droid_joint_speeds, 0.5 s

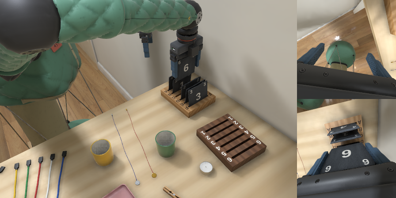R joints -49 143 50 112 118 -68 -74, 704 -162 143, -3 3 -100, 75 66 0, 94. L joints 151 10 -143 129 139 -40 64, 542 22 128, 0 0 -100, 0 -100 0, 110. Torso joints 484. Camera 708 -929 684, -15 73 -66, 99 12 -10

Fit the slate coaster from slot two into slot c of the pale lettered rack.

[-0.11, 0.03, -0.08, 0.04, -0.14, 0.16, 0.07, 0.23, 0.00, 0.00, 0.00, 0.00, 0.00, 0.00, 0.00, 0.00, 0.000]
